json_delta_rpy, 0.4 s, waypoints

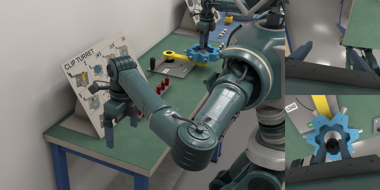R 423 -450 137, 0 0 -100, -2 -100 0, 34. L 302 418 181, 1 0 -100, 0 -100 0, 110. Base. Camera -195 1113 798, 46 -74 -50, -85 -53 1

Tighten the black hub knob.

{"right": {"position": {"x": -0.8, "y": -0.6, "z": 0.0}, "rotation": {"roll": 0.0, "pitch": 0.0, "yaw": -52.9}, "grip": 0.26}, "left": {"position": {"x": -0.3, "y": 0.0, "z": 0.1}}, "base": {"forward": 0.0, "left": 0.2, "turn_left": 0.0}}
